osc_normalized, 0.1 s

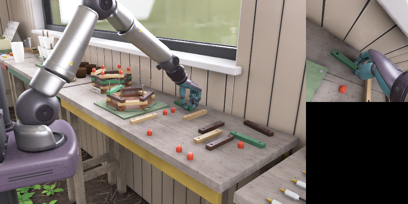R 640 187 18, 0 0 -100, 98 21 0, 15, tips 16 36 125, 22 67 126, 3 65 125, -10 40 66, -22 39 60. Base. Camera 91 -819 422, 34 88 -32, 93 -36 -1

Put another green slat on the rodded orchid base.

[0.000, 0.000, 0.000, 0.000, 0.000, 0.000, 0.99, 0.000, 0.000, 0.000, 0.000, 0.000, 0.000, 0.000, 0.000, 0.000, 0.000, 0.000, 0.000, 0.000, 0.000, 0.000, 0.000, 0.000, 0.000]
